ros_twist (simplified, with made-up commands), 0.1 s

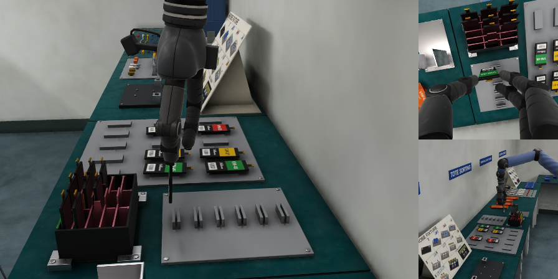R 644 -437 168, -9 4 -99, 40 92 0, 37, tips 0 -31 176, 15 31 179, -15 26 177. Camera 535 -1006 416, 25 89 -39, 96 -27 0

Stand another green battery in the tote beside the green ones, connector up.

twist: {linear: {x: -0.233, y: -0.019, z: 0.014}, angular: {x: 0.00, y: 0.00, z: 0.00}}
gripper: {position: 0.022}
thumb: {thumb_x: 0.000, thumb_y: 0.000, thumb_z: 0.000}
index: {index_x: 0.000, index_y: 0.000, index_z: 0.000}
middle: {middle_x: 0.000, middle_y: 0.000, middle_z: 0.000}
